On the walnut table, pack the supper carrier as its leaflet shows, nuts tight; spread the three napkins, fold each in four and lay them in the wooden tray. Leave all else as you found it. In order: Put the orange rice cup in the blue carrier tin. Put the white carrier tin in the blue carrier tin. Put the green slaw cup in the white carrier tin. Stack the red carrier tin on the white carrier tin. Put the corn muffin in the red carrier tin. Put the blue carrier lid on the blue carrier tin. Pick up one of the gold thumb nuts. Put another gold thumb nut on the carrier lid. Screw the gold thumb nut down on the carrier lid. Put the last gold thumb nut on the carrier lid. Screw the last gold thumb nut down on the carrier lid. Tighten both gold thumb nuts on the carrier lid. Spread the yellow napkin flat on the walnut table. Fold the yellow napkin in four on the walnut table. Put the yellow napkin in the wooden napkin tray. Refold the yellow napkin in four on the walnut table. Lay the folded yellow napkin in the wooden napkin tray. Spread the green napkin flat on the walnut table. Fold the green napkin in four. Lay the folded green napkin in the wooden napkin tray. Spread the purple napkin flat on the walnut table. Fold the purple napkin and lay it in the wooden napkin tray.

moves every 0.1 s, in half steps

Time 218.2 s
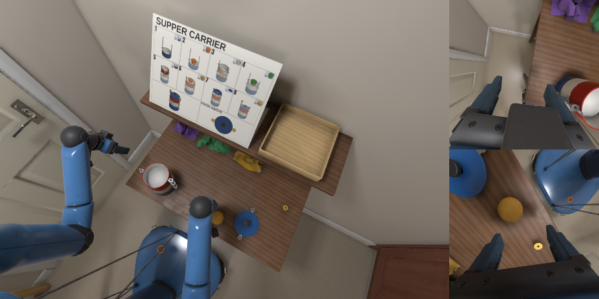C567 R489738277501600504422503438078e485684195 L393713342515594529589500454080e389684250

R552544487495516502500
R539542492496512500500
R522542495497506501500
R510540498
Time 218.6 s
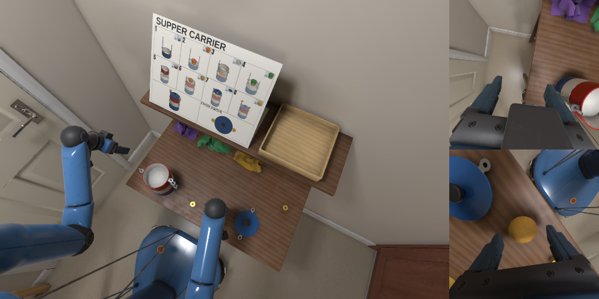C567 R498748275500600500416500445078e485684196 L393713342515595529589500454080e389684250

R504536497500502500500
R501530498
R500522500
R500512500
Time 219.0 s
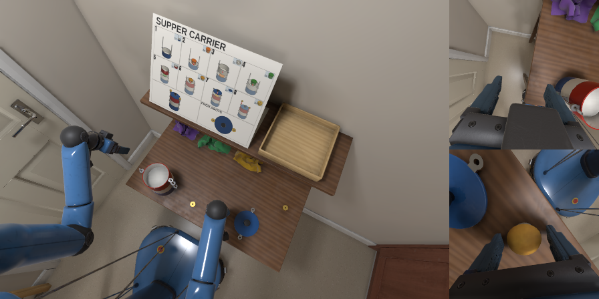C567 R498755274499600500416499446078e485684197 L393713342515595529589500454080e389684250

hold
R500500500
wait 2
R500500500500500500497
R500500500500500500496
hold
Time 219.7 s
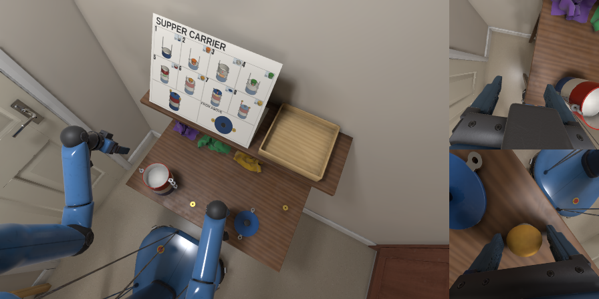C567 R498756275500600500416500446075e485684197 L393713342515595529589500454080e389684250

hold
R498500499500500500497
hold
R500500500500500500497
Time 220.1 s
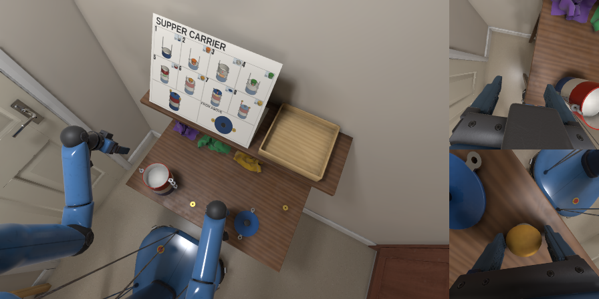C567 R498756274500600500416500446068e485684197 L393713342515595529589500454080e389684250

hold
R500498500500500500497
hold
R500500500500500500497
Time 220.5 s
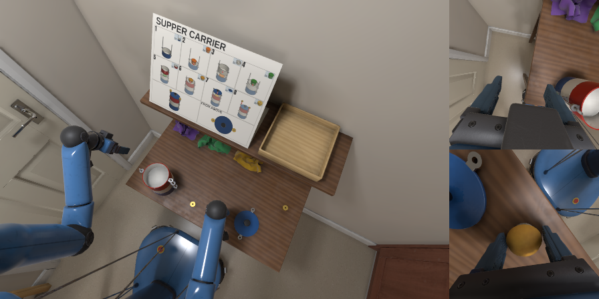C567 R498756275500600500416500446062e485684197 L393713342515595529589500454080e389684250

hold
R500500500500500500497
hold
R500498500500500500497
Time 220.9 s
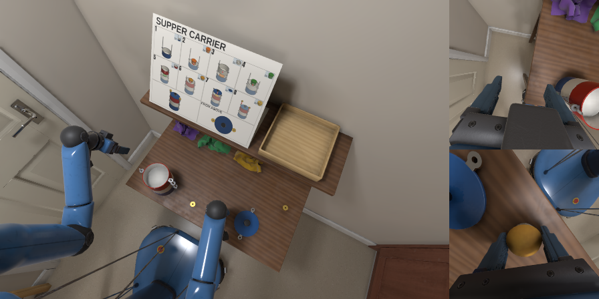C567 R498756275500600500416500446057e485684197 L393713342515595529589500454080e389684250

hold
R500500500500500500497
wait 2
R501498498500500500497
hold
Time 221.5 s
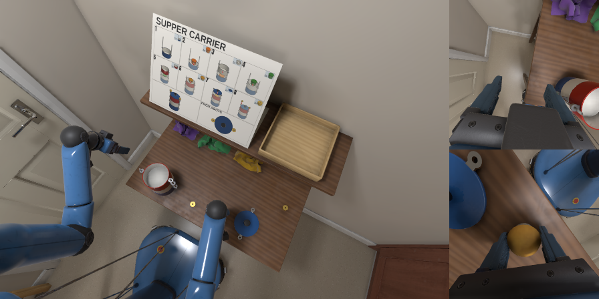C567 R498756275500600500416500446054e485684197 L393713342515595529589500454080e389684250

hold
R500500500500500500497
hold
hold
R497494501
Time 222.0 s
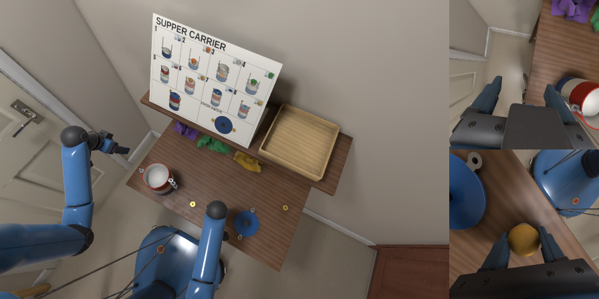C567 R498756274500600500416500446051e485684197 L393713342515595529589500454080e389684250

R497488501500500500497
R497480501500500500496
R496472503501500498508
R491460509504500497508
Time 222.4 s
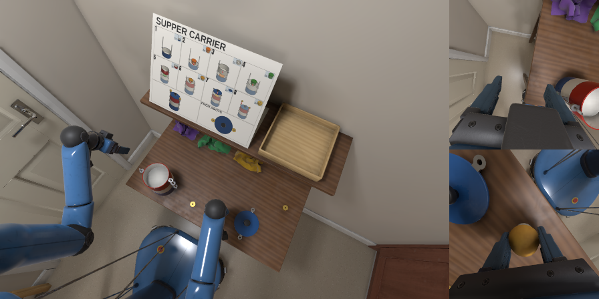C567 R497751275500600501416501446049e485684196 L393713342515595529589500454080e389684250

R483450517505500498500
R477444525506500496508
R472440531509500495500
R471440535511500494500
